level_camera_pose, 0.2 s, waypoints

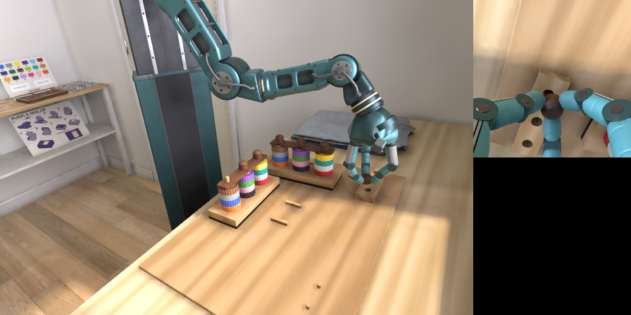R 264 369 581, 1 100 0, -71 1 70, 17, tips 0 -17 152, 15 8 152, -14 8 152. Base. Camera 436, -4 45 89, 100 10 0
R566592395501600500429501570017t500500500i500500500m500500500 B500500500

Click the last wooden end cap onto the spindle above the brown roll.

R553589394500600501439500580002t500507497i490494495m510495495
